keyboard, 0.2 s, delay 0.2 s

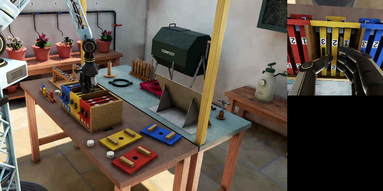R -285 664 1577, 0 100 0, -62 0 78, 11, tips 0 -18 175, 30 17 178, 0 16 178, -30 17 178. Base. Camera 832, 3 40 92, 100 -7 0

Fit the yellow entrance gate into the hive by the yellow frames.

> r9 z3
